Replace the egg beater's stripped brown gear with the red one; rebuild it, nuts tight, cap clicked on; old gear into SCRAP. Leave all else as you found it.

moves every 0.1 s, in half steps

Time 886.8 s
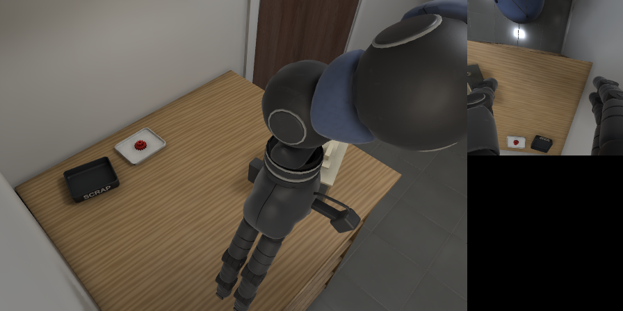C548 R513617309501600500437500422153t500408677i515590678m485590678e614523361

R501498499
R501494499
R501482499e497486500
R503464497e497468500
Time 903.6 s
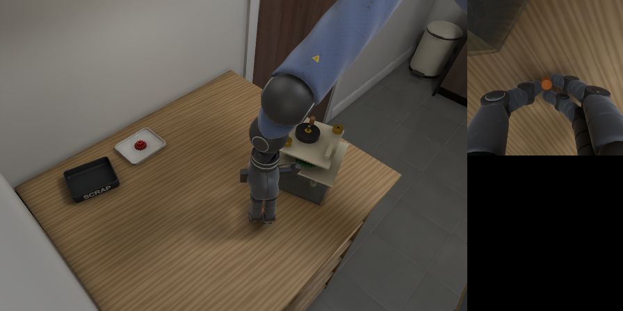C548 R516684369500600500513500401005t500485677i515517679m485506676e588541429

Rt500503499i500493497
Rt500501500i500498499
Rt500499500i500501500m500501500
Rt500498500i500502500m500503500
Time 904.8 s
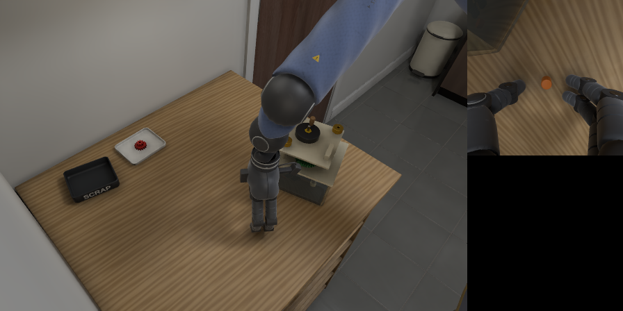C548 R516684369500600500513500401066t500455677i515544678m485543678e588541429

hold
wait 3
R500496497
R500486497
R500470497
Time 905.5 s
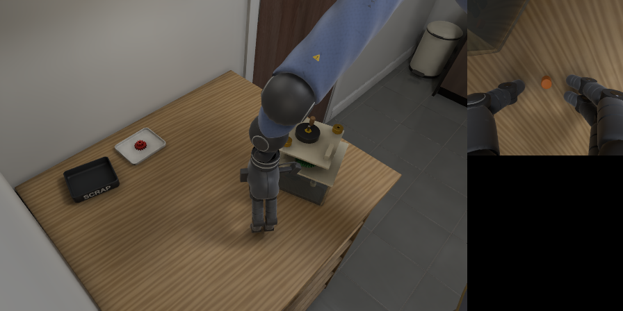C548 R516683369500600500513500401067t500454677i515544678m485544678e589541429

R501448499
R503428500500502500500
R507408504e543448493
R513396507501502499500e553438489
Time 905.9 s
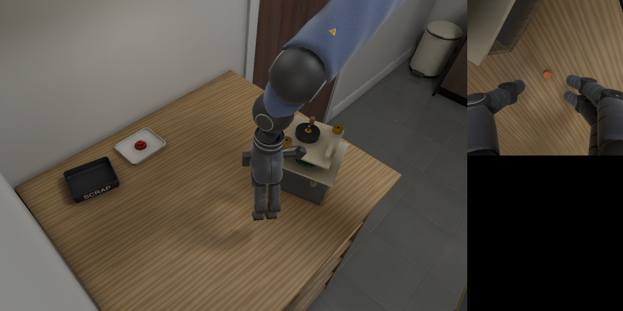C548 R516668370500600500512500401067t500454677i515544678m485544678e596532428

R518396516501502499500e561446495
R525402526499504499500e568456502
R534410539499504499500
R544420549
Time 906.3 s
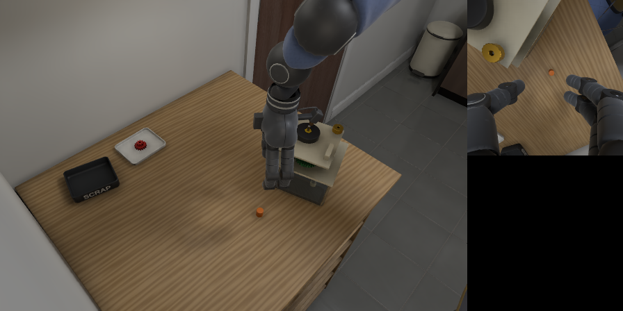C548 R522647376500600499510499400068t500454677i515544678m485544678e612521428

R552434558501504499500
R559448565e587484520
R561466571501504499500e588492524
R564478574e588504527
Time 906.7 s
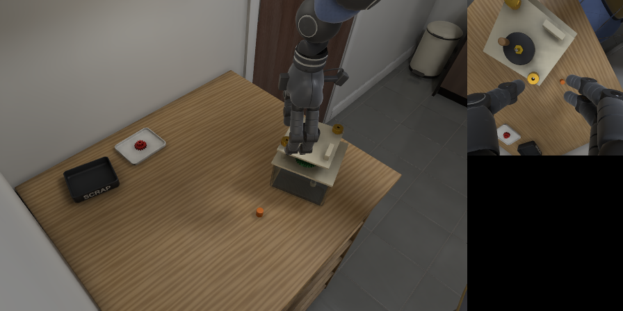C548 R534636391500600500507500400068t500454677i515544678m485544678e632517433

R559492568e576512525
R548502554501502499500e556514522
R529510533
R512514513
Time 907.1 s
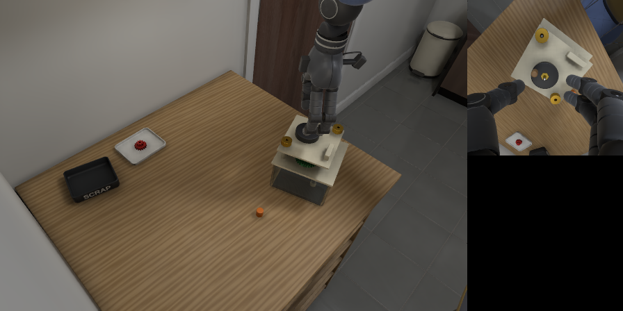C548 R545636403500600500506500400068t500454677i515544678m485544678e646520437

R503510500
hold
hold
hold
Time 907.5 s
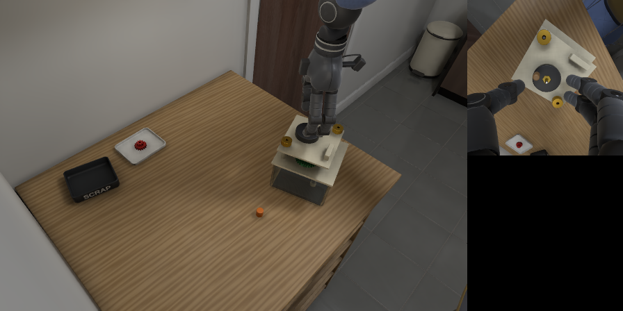C548 R545637404500600500506500400068t500454677i515544678m485544678e646520438

R504506496500498500500
R504516496
R502528496500498500500
R500532497
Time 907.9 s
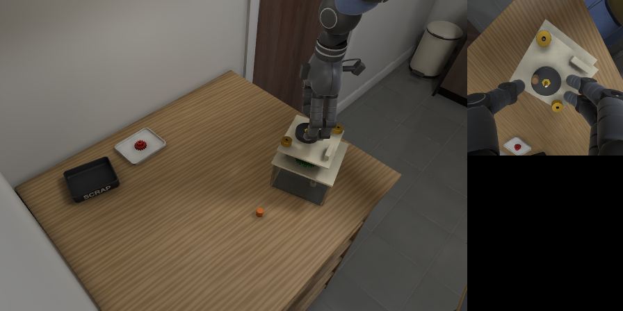C548 R546641403500600500507500400068t500454677i515544678m485544678e645522439

R500528497
R500518497e494510505
R502508496
hold
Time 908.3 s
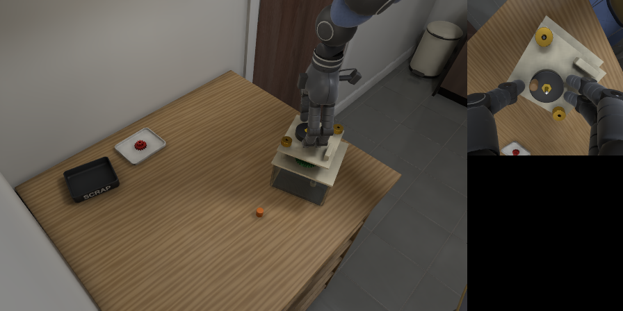C548 R546646404500600500507500400068t500454677i515544678m485544678e643524440

hold
hold
Rt500504500i500495500m500496500
Rt500505500m500495500
Rt500505500i500495500
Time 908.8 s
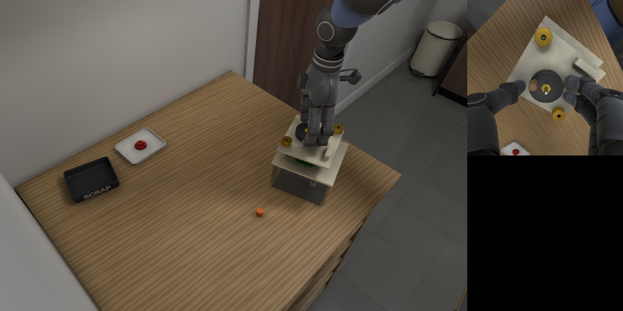C548 R546646403500600500508500400062t500457677i515541678m485542678e643524440

Rt500505500i500495500m500495500
Rt500505500i500494500m500495500
Rt500505500i500494500m500495500
Rt500501500i500499500m500500501
Rt500504499i500497499m500498500
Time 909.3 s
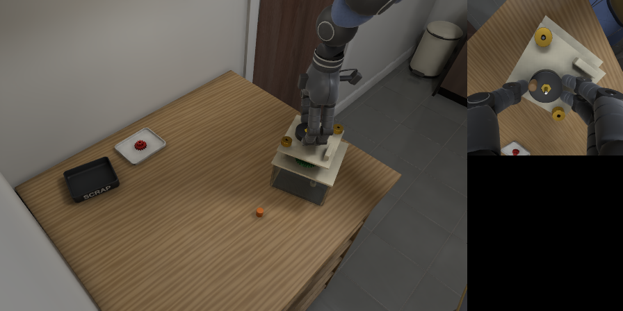C548 R546646403500600500508500400054t500461677i515537679m485538678e643524440

Rt500507498i500495498m500495499
Rt500510498i500493498m500493498
R500496497
R500484497i500492499m500493499
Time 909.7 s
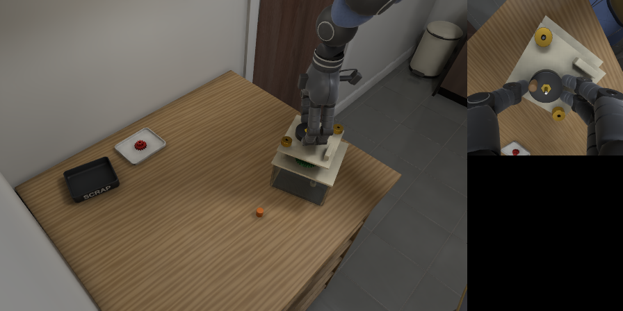C548 R546646403500600500508500400052t500462676i515536678m485537678e643524440

R500472497t500509498
R499458496
R496450496
R480460499e492482486
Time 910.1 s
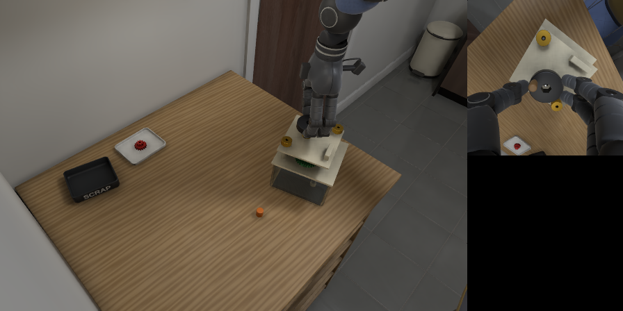C548 R545638403500600500507500400052t500462676i515536678m485537678e646521438

R456476503e468486483
R425492505e435496484
R399500510e411504482
R391512509e403512481
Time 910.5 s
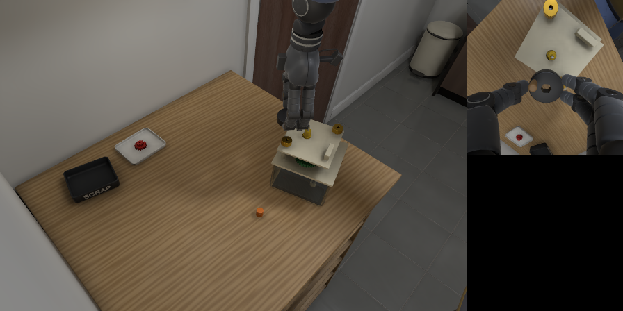C548 R530636405501600500508500400052t500462676i515536678m485537678e632519434

R394522509e401520483
R401534508501502501500e404528486
R408546507e410536489
R421560506e421544495
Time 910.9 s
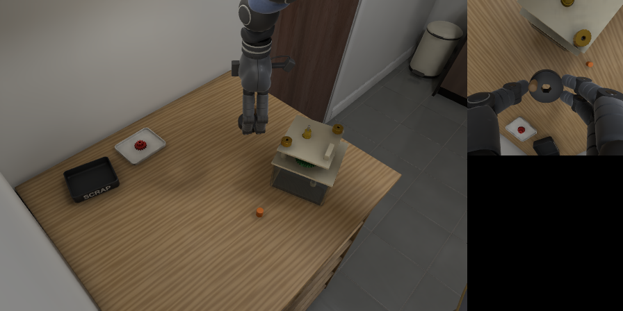C548 R508644408501600500507499400052t500462676i515536678m485537678e611524430

R433572505e429550501
R447586505e438556507
R459598503e442564511
R470602501e451568516
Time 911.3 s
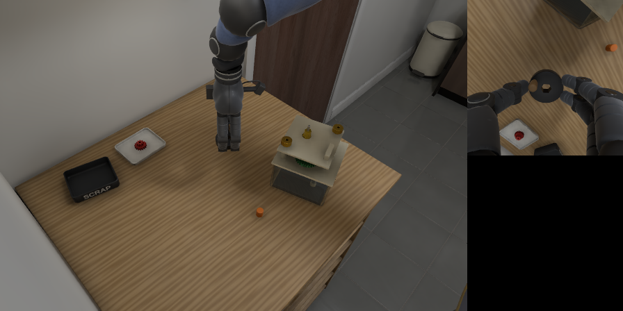C548 R496660409502600500507500400052t500462676i515536678m485537678e596535429

R482600498500502503500e461568517
R493582498e473556515
R499558499
R500534497
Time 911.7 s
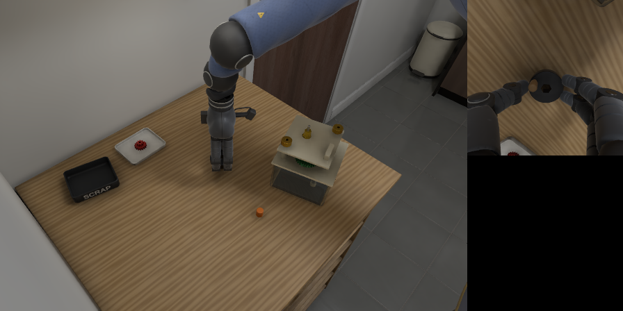C548 R492681410501600500506500400052t500462676i515536678m485537678e590545432

R502522496
hold
R500500497
R500498497
hold
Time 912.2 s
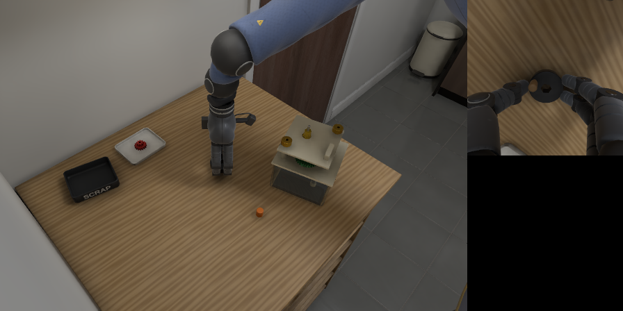C548 R493684409500600500506500400052t500462676i515536678m485537678e589548433

Rt500507499i500495499m500494499
Rt500502500i500498500m500498500
Rt500499500i500501500m500501500
Rt500498500i500502500m500502500
Rt500497500i500504500m500504500
Rt500496500i500504500m500505500
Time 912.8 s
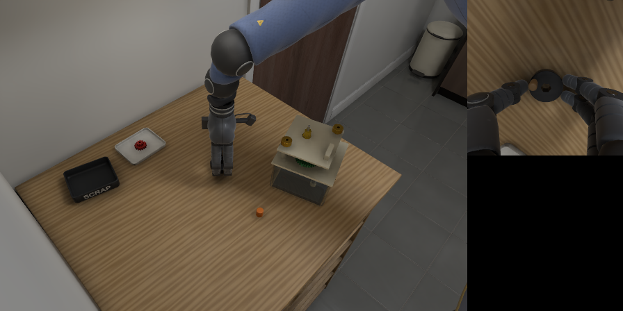C548 R493684409500600500506500400058t500459677i515539678m485540678e589548433

Rt500494500i500506500m500505500
Rm500504500
hold
hold
R500494497
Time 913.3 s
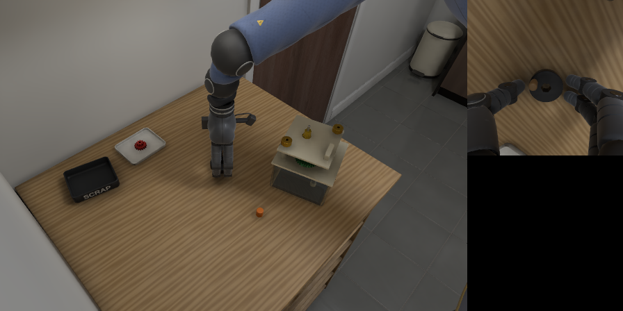C548 R493684409500600500506500400067t500454677i515544678m485544678e589548433

R500482497
R503464497500504500500
R506434497500518500500
R511410498500536500500e526462495
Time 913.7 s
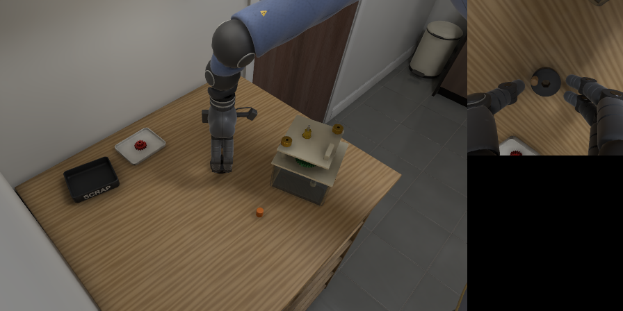C548 R493676409500600500500500400067t500454677i515544678m485544678e592544433

R524400496500550500500e538458500
R537402495501556499500e547466506
R551408496499562499500e556472513
R562420496499566499500e563478520
